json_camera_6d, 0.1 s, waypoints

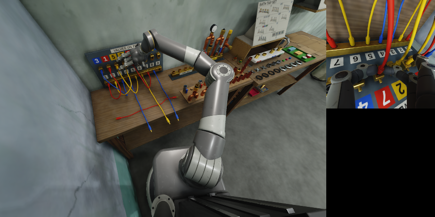R -225 -315 835, -59 19 78, -76 20 -62, 8, tips 0 -18 157, 30 95 176, 0 14 159, -30 94 176. Base. Camera 692, 0 -56 -83
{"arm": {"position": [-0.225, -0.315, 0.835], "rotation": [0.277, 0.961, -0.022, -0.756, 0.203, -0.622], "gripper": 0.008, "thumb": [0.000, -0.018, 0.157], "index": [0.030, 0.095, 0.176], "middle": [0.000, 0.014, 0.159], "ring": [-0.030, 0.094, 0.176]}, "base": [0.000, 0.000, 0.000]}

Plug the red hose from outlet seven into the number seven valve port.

{"arm": {"position": [-0.224, -0.315, 0.834], "rotation": [0.275, 0.960, -0.050, -0.769, 0.189, -0.610], "gripper": 0.000, "thumb": [0.000, -0.019, 0.157], "index": [0.030, 0.116, 0.164], "middle": [0.000, 0.014, 0.159], "ring": [-0.030, 0.117, 0.163]}, "base": [0.000, 0.000, 0.000]}
